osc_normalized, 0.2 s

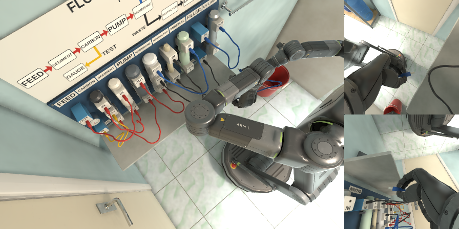R 401 -34 129, 68 73 -8, -36 24 -90, 6, tips 15 36 124, 24 57 126, 5 57 125, -10 43 55, -22 42 51. L 326 121 148, 50 -10 -86, 72 -49 48, 7, tips 15 -35 125, 23 -58 126, 6 -55 126, -10 -43 56, -22 -42 51. Base. Camera 151 533 972, 35 -15 -92, -63 -77 -11

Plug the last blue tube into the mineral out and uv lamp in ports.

[0.206, 0.045, 0.037, -0.064, -0.245, 0.075, 1.00, 0.000, 0.000, 0.000, 0.000, 0.000, 0.000, 0.000, 0.000, 0.000, 0.000, 0.000, 0.000, 0.000, 0.000, 0.000, 0.056, 0.088, 0.084, 0.182, 0.001, -0.452, 1.00, 0.000, 0.000, 0.000, 0.000, 0.000, 0.000, 0.000, 0.000, 0.000, 0.000, 0.000, 0.000, 0.000, 0.000, 0.000, 0.000, 0.000, 0.000]
